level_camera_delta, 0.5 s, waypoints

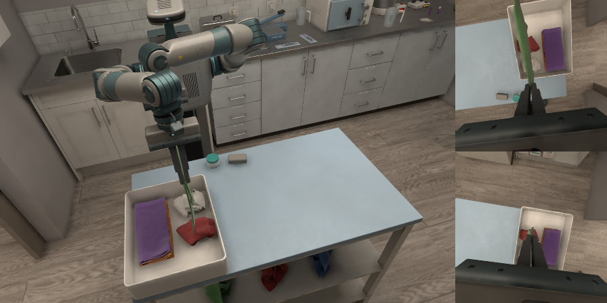R -161 569 548, 4 99 -13, -96 0 -26, 4. L -218 571 752, 1 100 0, -97 1 -25, 5. Base. Camera 1761, -5 66 75, 100 7 0

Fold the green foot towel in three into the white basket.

R501500500500500500496 L501500500500500500501 B500413500
